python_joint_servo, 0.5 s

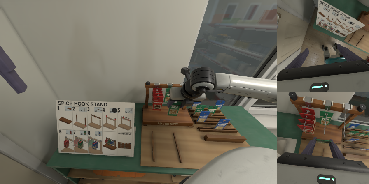R joints 125 92 -121 139 -117 88 79, 385 -415 1013, 41 -26 -87, -54 -84 0, 58. L joints 149 25 -119 82 141 -101 47, 414 151 1279, 0 0 -100, 0 -100 0, 128. Torso joints 401. Base. Head -30 36. Camera 146 -44 1386, 70 -41 -59, -50 -87 0
right.servo_j([2.184, 1.611, -2.116, 2.423, -2.037, 1.537, 1.383])
right.gripper.move(0.058)
left.servo_j([2.602, 0.437, -2.076, 1.424, 2.453, -1.754, 0.825])
left.gripper.move(0.128)
torso.move(0.401)
base.move(0.000, 0.000, 0.000)
head.move(-0.525, 0.628)

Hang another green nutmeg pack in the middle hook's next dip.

right.servo_j([2.139, 1.535, -2.116, 2.233, -2.032, 1.428, 1.298])
right.gripper.move(0.054)
head.move(-0.523, 0.628)
